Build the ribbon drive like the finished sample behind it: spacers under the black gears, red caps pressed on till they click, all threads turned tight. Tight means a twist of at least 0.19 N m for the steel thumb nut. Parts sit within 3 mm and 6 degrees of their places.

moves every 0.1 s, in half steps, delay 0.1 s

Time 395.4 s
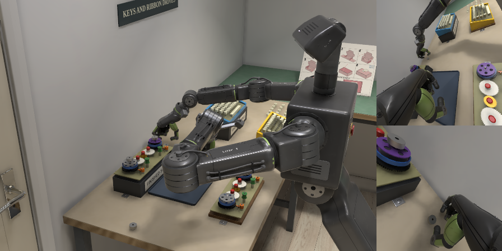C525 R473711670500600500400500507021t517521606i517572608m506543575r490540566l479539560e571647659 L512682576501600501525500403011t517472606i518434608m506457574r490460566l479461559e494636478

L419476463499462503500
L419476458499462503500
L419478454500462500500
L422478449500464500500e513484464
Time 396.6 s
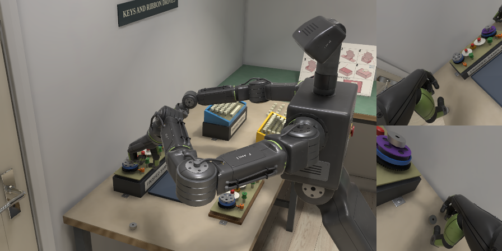C525 R473711670500600500400500507021t517521606i517572608m506543575r490540566l479539560e571648659 L463672542501600500588500452011t517472606i518434608m506457574r490460566l479461559e503629455

L488506481498492501500
L497504493498496501500
hold
hold
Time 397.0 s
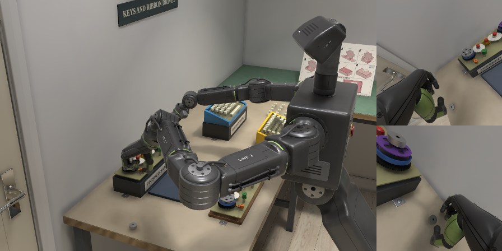C525 R473711670500600500400500507021t517521606i517572608m506543575r490540566l479539560e571648659 L459673537500600500591500459011t517472606i518434608m506457574r490460566l479461559e505630453

hold
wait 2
R504496500 L503498501
hold
L503498501
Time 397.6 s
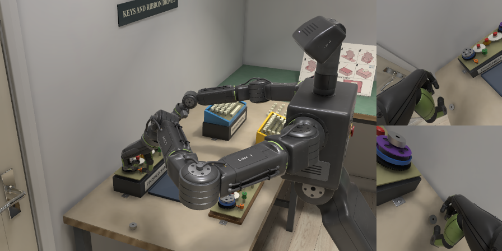C525 R473711670500600500400500507021t517521606i517572608m506543575r490540566l479539560e571648659 L459673538500600500591500459011t517472606i518434608m506457574r490460566l479461559e504630453

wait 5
R501504493
R501510487
R499514487
R499516494
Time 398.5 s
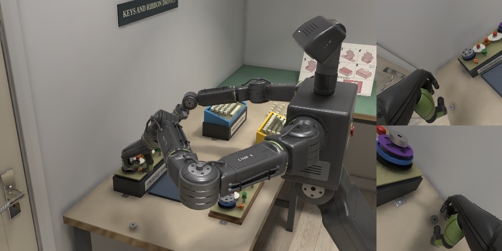C525 R473712669500600500400500507021t517521606i517572608m506543575r490540566l479539560e571648658 L459673538500600500591500459011t517472606i518434608m506457574r490460566l479461559e504630453

R501512497
R504506500
hold
hold
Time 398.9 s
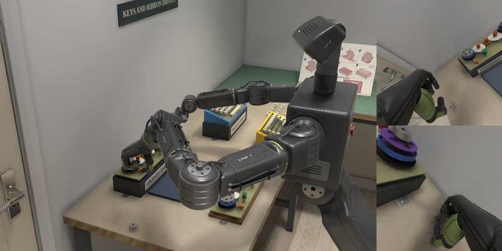C525 R473715668500600500400500507021t517521606i517572608m506543575r490540566l479539560e570650657 L459673538500600500591500459011t517472606i518434608m506457574r490460566l479461559e504630453

R502498499
hold
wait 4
Rt500505500i500495500
hold
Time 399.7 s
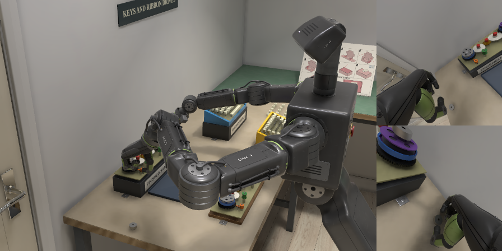C525 R473716668500600500400500507021t517521606i517572608m506543575r490540566l479539560e570650657 L459673538500600500591500459011t517472606i518434608m506457574r490460566l479461559e504630453

R504498498t501504500i501495500
Rt501502500i501495500
Ri501495500
Rt499497500i500495500
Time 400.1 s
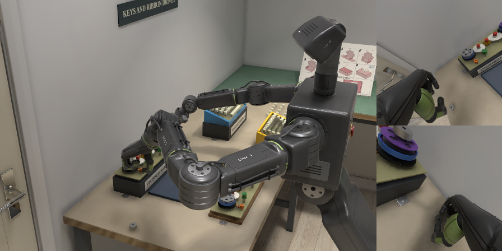C525 R473716668500600500400500507014t517526606i518567608m506543575r490540566l479539560e570650658 L459673538500600500591500459011t517472606i518434608m506457574r490460566l479461559e504630453

Rt499496500i500495500
Ri500495500
Ri501495500
Ri501494500
